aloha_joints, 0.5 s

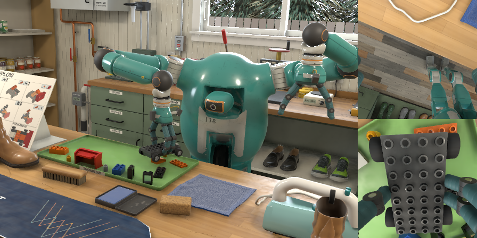R joints 96 68 -81 112 99 -82 16, 427 -194 77, -1 0 -100, 68 74 0, 58, tips 0 -38 145, 12 37 146, -12 37 146. L joints 102 67 -61 84 -78 110 -47, 493 272 254, 0 1 -100, 0 -100 -1, 126, tips 0 75 145, 12 -74 147, -12 -74 147. Torso joints 478. Base. Camera 1728 71 541, -95 -15 -26, -17 99 4
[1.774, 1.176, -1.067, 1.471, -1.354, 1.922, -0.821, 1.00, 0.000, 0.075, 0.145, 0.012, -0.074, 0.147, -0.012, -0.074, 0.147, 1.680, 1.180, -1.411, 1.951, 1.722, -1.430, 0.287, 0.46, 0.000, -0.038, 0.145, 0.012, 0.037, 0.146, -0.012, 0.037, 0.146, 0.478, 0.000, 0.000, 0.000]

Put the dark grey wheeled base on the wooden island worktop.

[1.772, 1.175, -1.068, 1.471, -1.353, 1.920, -0.822, 1.00, 0.000, 0.075, 0.145, 0.012, -0.074, 0.147, -0.012, -0.074, 0.147, 1.702, 0.926, -1.372, 1.834, 1.701, -1.468, -0.253, 0.34, 0.000, -0.020, 0.142, 0.012, 0.023, 0.144, -0.012, 0.023, 0.144, 0.478, 0.000, 0.000, 0.000]
